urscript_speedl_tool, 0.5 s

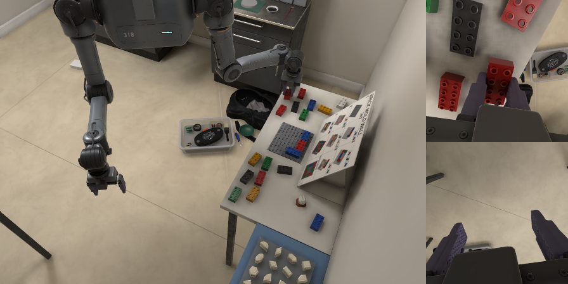R -405 1074 616, 0 100 0, -100 0 -9, 94. L 375 1154 1227, 0 100 0, -96 0 29, 30. Base. Camera 1193, -1 79 62, 100 1 0

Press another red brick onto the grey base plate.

speedl(in_tool([0.000, 0.000, 0.000, 0.00, 0.00, 0.00]), a=5) # right
rq_move(0) # right
speedl(in_tool([0.163, -0.009, -0.038, 0.01, 0.00, -0.65]), a=5) # left
rq_move(254) # left
set_base([0.000, 0.000, 0.000])
